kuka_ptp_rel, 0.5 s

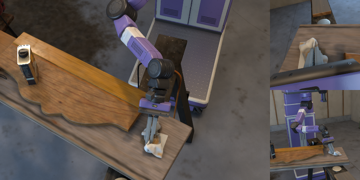R joints 44 58 -86 96 -156 62 49, 1012 54 816, 74 8 -67, 10 -99 0, 3. Torso joints 352. Camera 1563 176 1959, -54 -17 -83, -30 95 0

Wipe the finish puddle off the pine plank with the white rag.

PTP_REL {A1 1.65, A2 0.58, A3 0.44, A4 -1.93, A5 2.15, A6 -2.40, A7 -2.83}
GRIP(5.0)
